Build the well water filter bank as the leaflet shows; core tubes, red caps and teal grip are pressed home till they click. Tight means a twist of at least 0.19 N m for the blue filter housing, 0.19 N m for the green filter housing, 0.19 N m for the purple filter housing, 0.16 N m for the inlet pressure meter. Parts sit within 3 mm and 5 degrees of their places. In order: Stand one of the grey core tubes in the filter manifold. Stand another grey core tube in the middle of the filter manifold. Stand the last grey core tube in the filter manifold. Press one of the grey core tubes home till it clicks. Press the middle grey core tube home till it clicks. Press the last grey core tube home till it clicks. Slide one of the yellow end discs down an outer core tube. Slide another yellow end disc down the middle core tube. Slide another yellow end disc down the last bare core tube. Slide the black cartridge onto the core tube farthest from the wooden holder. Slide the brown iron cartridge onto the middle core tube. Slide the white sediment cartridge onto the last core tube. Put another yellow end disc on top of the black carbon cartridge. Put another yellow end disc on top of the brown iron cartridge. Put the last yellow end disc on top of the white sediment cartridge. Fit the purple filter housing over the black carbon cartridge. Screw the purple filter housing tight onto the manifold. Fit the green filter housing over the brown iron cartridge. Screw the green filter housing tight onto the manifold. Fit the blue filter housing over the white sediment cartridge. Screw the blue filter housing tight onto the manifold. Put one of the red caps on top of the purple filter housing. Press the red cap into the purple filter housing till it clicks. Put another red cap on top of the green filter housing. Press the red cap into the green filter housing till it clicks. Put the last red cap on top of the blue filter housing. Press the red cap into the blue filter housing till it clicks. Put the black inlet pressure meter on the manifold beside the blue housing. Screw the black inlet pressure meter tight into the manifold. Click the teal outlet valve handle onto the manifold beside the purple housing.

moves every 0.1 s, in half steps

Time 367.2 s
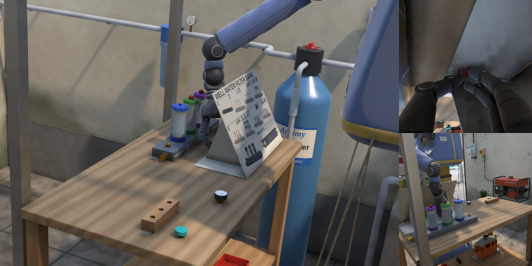C520 R530692729514589457598483497005t500484676i515515679m485507676e604545771

hold
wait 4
Rt500503499i500496499
Rt500501500i500499500
Rt500499500i500501500m500501500
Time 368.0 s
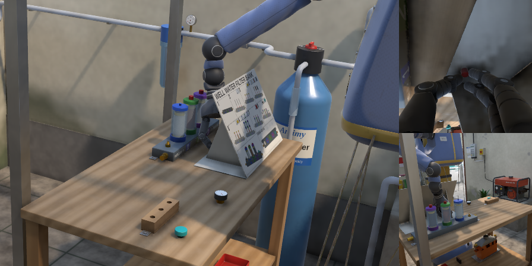C520 R530692729514589457598483497005t500483676i515515679m485507676e604545770

Rt500497500i500503500m500503500
Rt500496500i500504500m500505500
Rt500494500i500507500m500510501
Rt500494500i500507499m500511501
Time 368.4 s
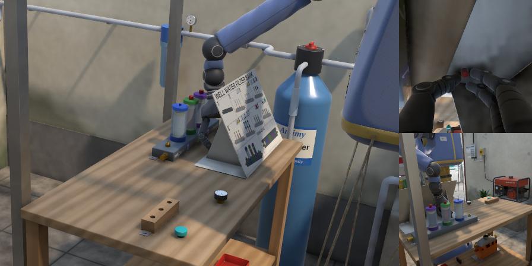C520 R530692729514589457598483497016t500479676i515520679m485514677e604545770

Rt500497500m500509501
Rt500498500i500501499m500506501
Ri500499500
hold
Rt500499501
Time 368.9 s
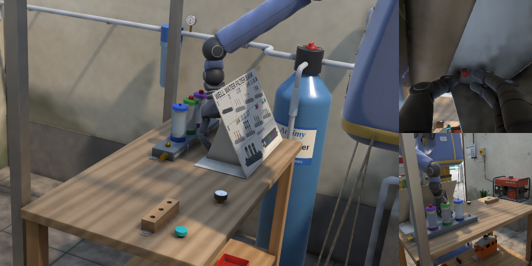C520 R530692729514589457599483497023t500477676i515523678m485521678e604545771

R500498497500500497500
R500500497503500494500
R499504499505500493500
R500498497500500500500t500498501
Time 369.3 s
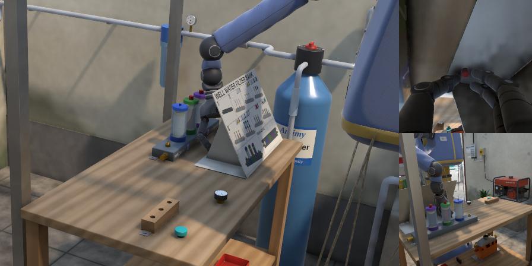C520 R529692729517589458598480497021t500478676i515522678m485521678e601545770

R503496497500500500500t500497501
hold
hold
R500498497
hold
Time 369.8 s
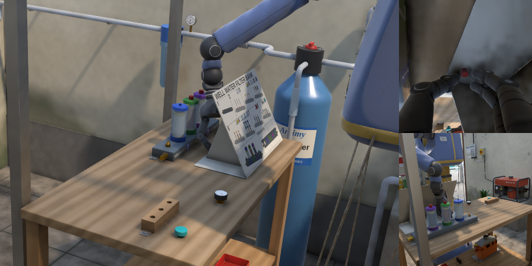C520 R530691729516589458598481497023t500476677i515522678m485521678e602545770

Rt500503500i500497500m500497500
R500498497500500497500t500505500i500495500m500496500
Rt500505500m500496500
Rt500505500i500495500m500496500
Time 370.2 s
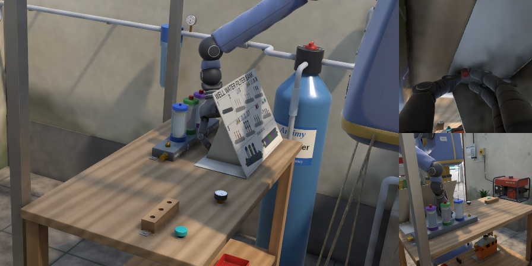C520 R529692729517589458598479497016t500480677i515518678m485518678e600545769

R503498497t500505500i500495500m500496500
Rt500505500i500495500m500496500
Rt500500499i500501500m500495500
Rt500499499m500495500
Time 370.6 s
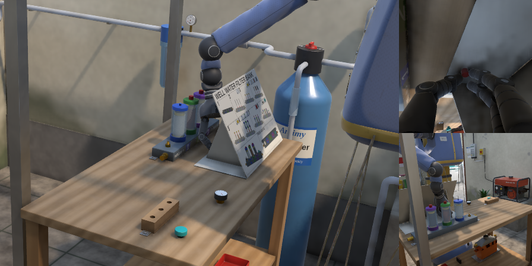C520 R530692729517589458598479497009t500483677i515516679m485514678e601545769

Rm500495500
Rm500495500
Ri500499500m500501500
Rt500503499i500497499m500499499
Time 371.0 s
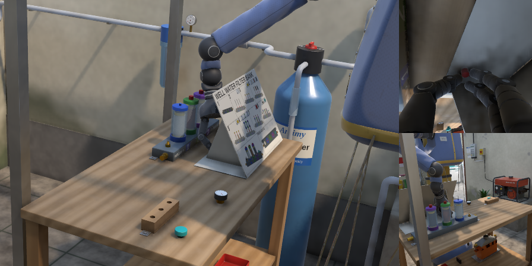C520 R530692729517589458598479497009t500482676i515518678m485509678e600545769

Rt500505498i500495498m500498498
hold
Rt500503499i500496499
hold
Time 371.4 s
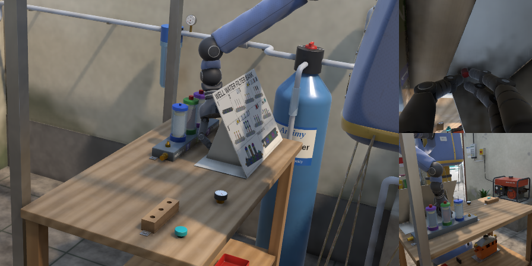C520 R530692729517589458598479497005t500484675i515516678m485507676e600545769

hold
hold
Rt500503499
hold
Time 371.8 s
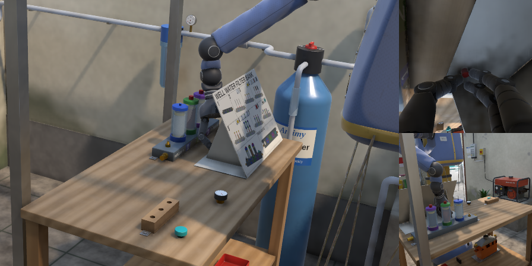C520 R530692729517589458598479497005t500484675i515517678m485507676e600545769

Ri500495498
hold
hold
R500490497
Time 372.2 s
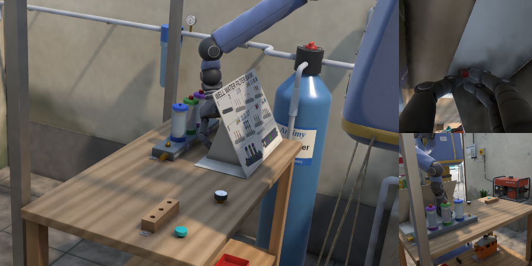C520 R530692729517589458598479497005t500484675i515516678m485507676e600545769

R500482497
R501476499
R501476501
R501476504
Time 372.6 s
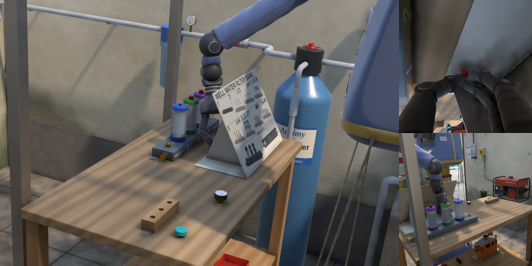C520 R530687730517589458598479497005t500484675i515516678m485507676e602543770

R501476504
R500482503
hold
hold
hold
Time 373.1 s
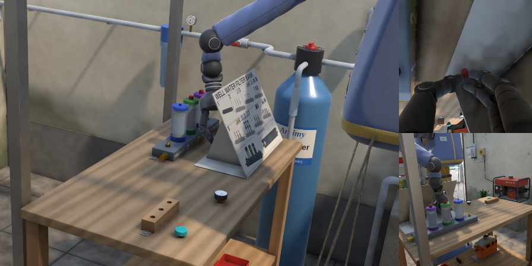C520 R529685730517589458598479497005t500484675i515516678m485507676e603541771

R500492497501494499500
R499486499503488500500
R494480500501482501500
R494478503501480501500
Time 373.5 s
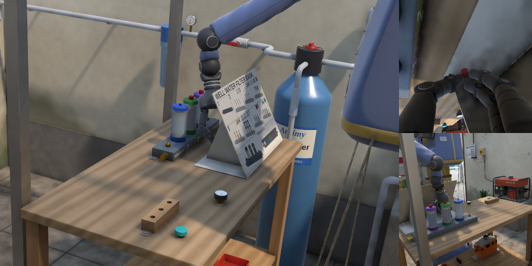C520 R529683731520589460598480504005t500484675i515516678m485507676e600539770

R495474507501484499500
R501474513501488499500
R503474519499490499500
R503474521499490499500
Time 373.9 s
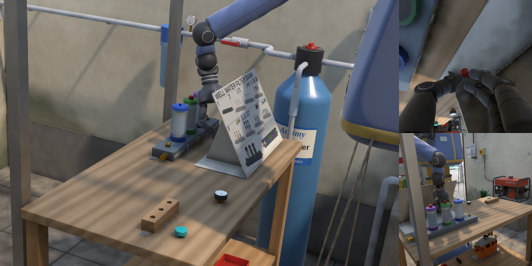C520 R529678734524589462597479514005t500484675i515516678m485507676e597536769

R502476523500488500500
R505478523503482500500
R505480523504476502500
R502480520506474503500
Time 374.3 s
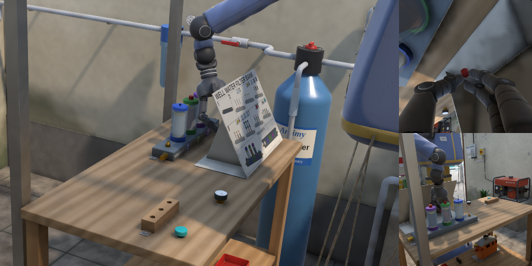C520 R529674739528590466595480526005t500484675i515516678m485507676e594531768

R502480517506474503500e472474490
R499478511503472503500
R498476504501472501500
R497474500501474499500
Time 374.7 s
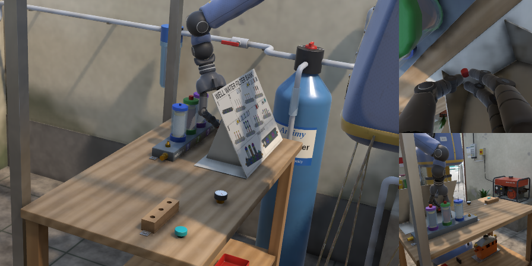C520 R529670743532591474588482544005t500484675i515516678m485507676e590525767

R496472498501478499500
R492468500503482500500
R491464502501486501500
R488460505501490501500
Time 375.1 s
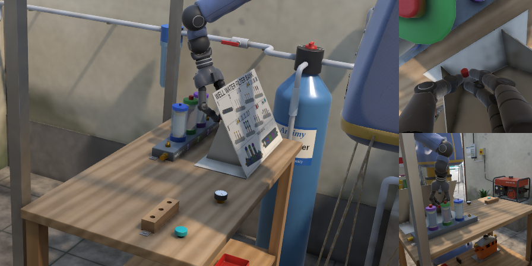C520 R528664744535591479581481555005t500484675i515516678m485507676e587520765

R484460506
R480460505
R480460505
R480458505
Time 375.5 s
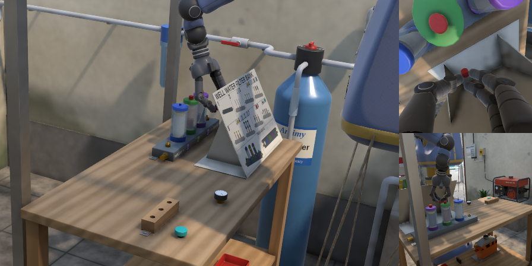C520 R524656746535592480580481557005t500484675i515516678m485507676e585516764

R480458505
R476454503501500501500
R472452499
R466452493
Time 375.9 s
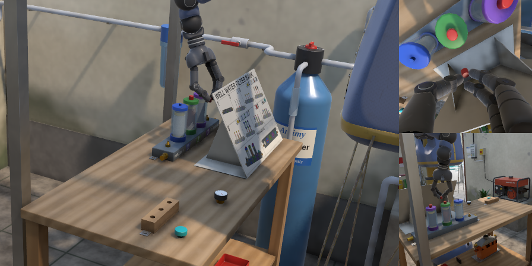C520 R519649747534592481580482557005t500484675i515516678m485507676e583511762

R467464484e464484478
R466476474
R465486456
R462490437
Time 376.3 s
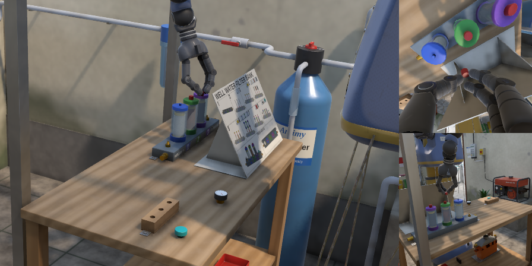C520 R510642742535592481580482557005t500484675i515516678m485507676e577508758

R461492425499500499500
R461494419e448506466
R464500416499500499500e444490459
R469506418499500499500e440494455
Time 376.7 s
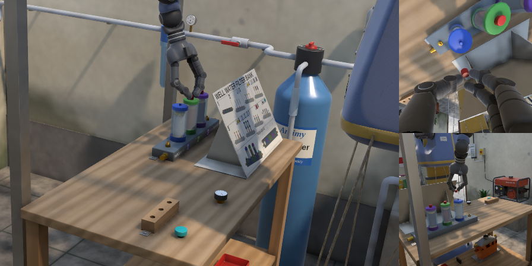C520 R503642728535591480580481557005t500484675i515516678m485507676e566508752

R469514418499500499500e444514459
R471526415e447532462
R471538415499502499500e451538464
R474544418
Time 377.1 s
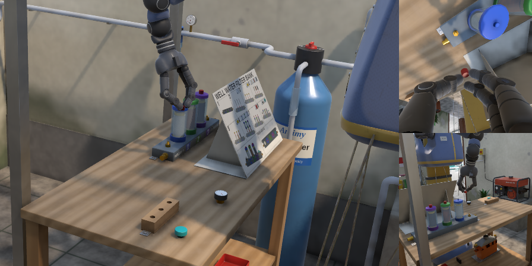C520 R495648709537591480580480557005t500484675i515516678m485507676e555511744

R475544425499500499500
R478546431497500500500
R482554438497500500500
R486562446499500499500
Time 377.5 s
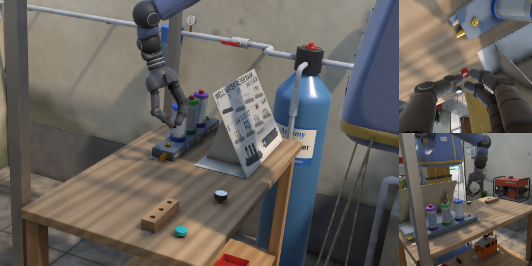C520 R489659694539590478579480557005t500484675i515516678m485507676e546521736

R485568451499500499500
R487572453
R491570460e476572471
R494564470e479566473
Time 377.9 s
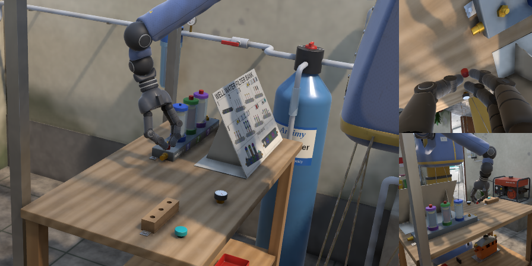C520 R486674685540589478579479557005t500484675i515516678m485507676e540534729

R497554481
R498546486
R498538491
R499532493500500500500
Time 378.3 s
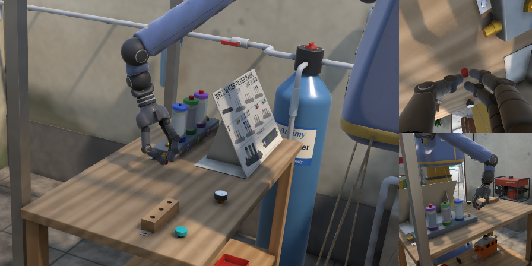C520 R485685682540589478579479557005t500484675i515516678m485507676e537542725

R500524494
R502516496
hold
R501500499
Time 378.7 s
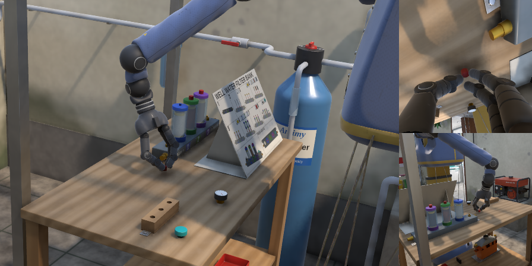C520 R485689682540589478579479558005t500484675i515516678m485507676e536545723

hold
hold
hold
R502502496
R503506497
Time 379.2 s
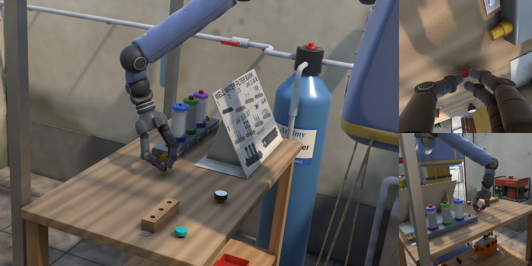C520 R485689682540589478579479557005t500484675i515516678m485507676e536545723

R501508499
R501508499
R500508497
R500508497
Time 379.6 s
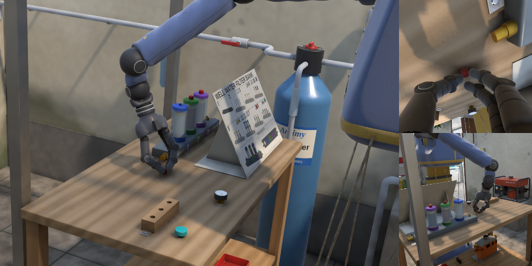C520 R485692682540589478579479557005t500484675i515516678m485507676e536547722

R500508497
R501510499
R501496499
R503496497
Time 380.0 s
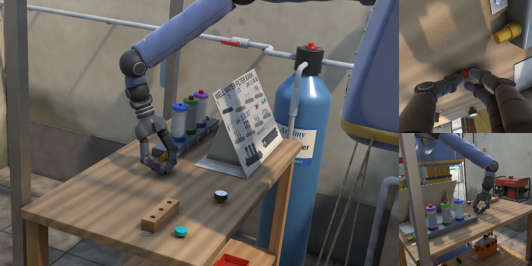C520 R485693682540589478579479557005t500484675i515517678m485507676e536548722

hold
hold
hold
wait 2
Rt500501500i500498499
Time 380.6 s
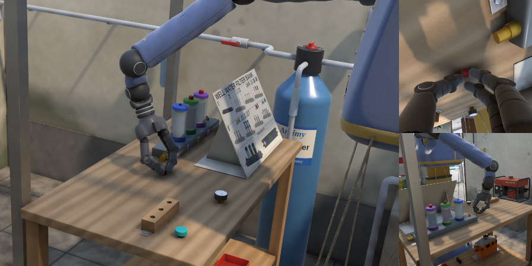C520 R485693682540589478579479557005t500484675i515516678m485507676e536548722

Rt500499500i500501500
R501496499t500498500i500502500m500502500
Rt500497500i500503500m500504500
Rt500496500i500504500m500505500
